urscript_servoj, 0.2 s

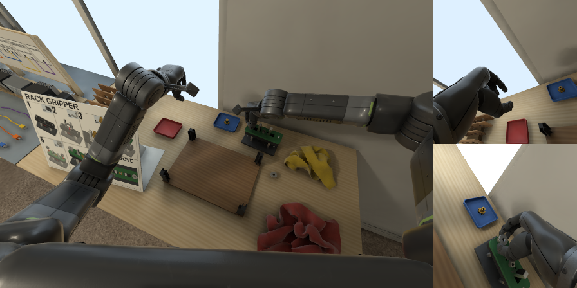R joints 84 36 -105 98 45 -56 73, 533 -120 98, 0 -1 -100, 99 15 0, 18, tips 16 30 124, 24 62 125, 6 62 125, -9 40 58, -21 41 52. L joints 39 23 -29 121 15 -88 33, 522 130 257, 35 -7 -93, -93 11 -36, 13, tips 15 -27 124, 15 -66 125, 6 -44 74, -10 -40 66, -21 -39 60. Torso joints 343. Base. Head 2 55. Camera 70 2 623, 56 2 -83, 4 -100 0
servoj([1.4739, 0.6232, -1.8326, 1.7128, 0.7828, -0.9806, 1.2665]) # right
rq_move(208) # right
set_thumb([0.016, 0.030, 0.124]) # right
set_index([0.024, 0.062, 0.125]) # right
set_middle([0.006, 0.062, 0.125]) # right
set_ring([-0.009, 0.040, 0.058]) # right
set_little([-0.021, 0.041, 0.052]) # right
servoj([0.6869, 0.4094, -0.5065, 2.1045, 0.2680, -1.5370, 0.5784]) # left
rq_move(220) # left
set_thumb([0.015, -0.027, 0.124]) # left
set_index([0.015, -0.066, 0.125]) # left
set_middle([0.006, -0.044, 0.074]) # left
set_ring([-0.010, -0.040, 0.066]) # left
set_little([-0.021, -0.039, 0.060]) # left
set_torso([0.343])
set_base([0.000, 0.000, 0.0000])
set_head([0.0363, 0.9611])

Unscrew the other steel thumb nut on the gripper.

servoj([1.5550, 0.6679, -1.9494, 1.6571, 1.0343, -0.6446, 0.7812]) # right
rq_move(214) # right
set_thumb([0.016, 0.029, 0.124]) # right
set_index([0.025, 0.062, 0.125]) # right
set_middle([0.006, 0.062, 0.126]) # right
set_ring([-0.009, 0.039, 0.059]) # right
set_little([-0.021, 0.041, 0.053]) # right
servoj([0.6856, 0.4096, -0.5074, 2.1047, 0.2663, -1.5362, 0.5788]) # left
set_index([0.015, -0.067, 0.125]) # left
set_middle([0.006, -0.044, 0.073]) # left
set_base([0.000, 0.000, -0.0002])
